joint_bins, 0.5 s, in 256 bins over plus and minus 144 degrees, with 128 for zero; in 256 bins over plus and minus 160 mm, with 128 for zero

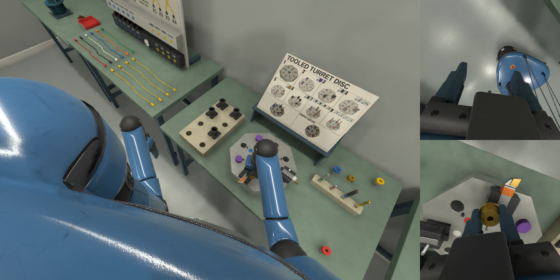R joints -32 13 89 0 -102 -162, 453 14 958, 0 0 -100, -24 97 0, 31. L joints 49 1 104 0 -105 -35, 314 487 956, 0 0 -100, 25 -97 0, 74. Torso joints 831. Base. Head 28 58. Camera 91 33 1742, 46 25 -85, 48 -88 0

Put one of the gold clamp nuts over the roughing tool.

128 128 127 128 129 133 54 128 128 128 128 128 128 202 128 128 128 128 128 128
